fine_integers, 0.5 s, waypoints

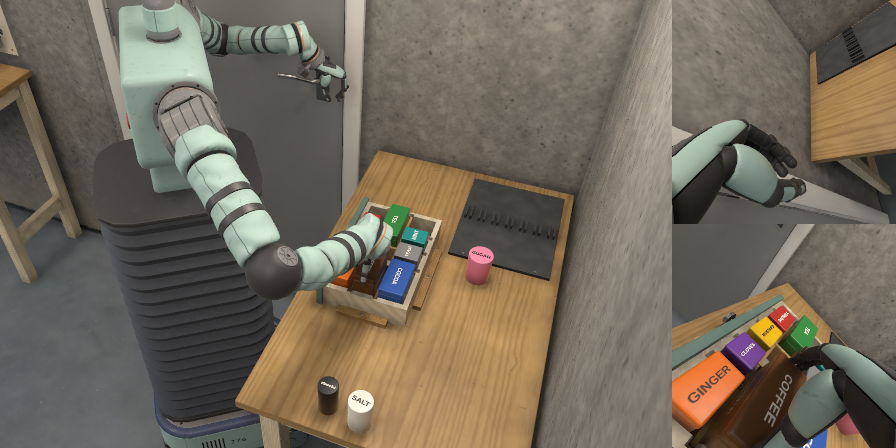R 366 -271 91, -5 1 -100, 59 81 -2, 81, tips 13 -18 100, 18 95 101, 4 94 102. L 409 237 220, 0 0 -100, -100 0 0, 13, tips 13 -26 105, 18 -52 106, 3 -52 105. Base. Camera 24 -1218 1136, 19 71 -68, 97 -25 1
36590,-27083,9077,-9544,-29405,89,8060,1324,-1770,9951,1811,9474,10061,398,9422,10247,40875,23678,21954,-22203,22197,32,1340,1320,-2599,10472,1806,-5204,10573,312,-5195,10509,0,0,0

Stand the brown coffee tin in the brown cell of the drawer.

36616,-27037,7305,-9558,-29432,100,8060,1284,155,10456,1740,7879,10499,392,8279,10421,40868,23682,21954,-22208,22202,35,1356,1324,-2608,10472,1799,-5130,10574,313,-5199,10506,3,0,-1
